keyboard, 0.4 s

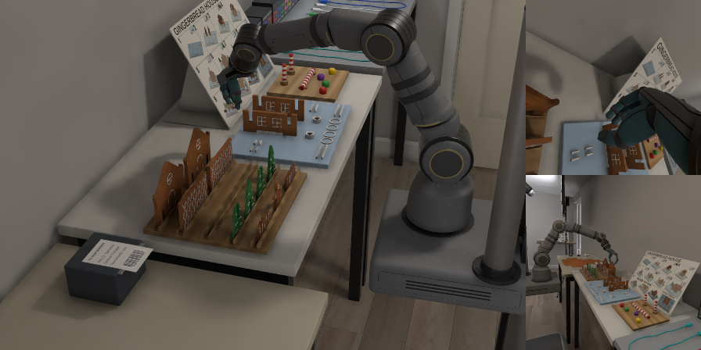R -84 744 1602, 9 99 9, -50 -3 86, 21, tips 12 23 105, 18 56 105, 3 56 106. Base. Camera 1734, -1 51 86, 100 2 0

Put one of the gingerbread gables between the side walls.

> a29 r8 s36 i1 q15 l1
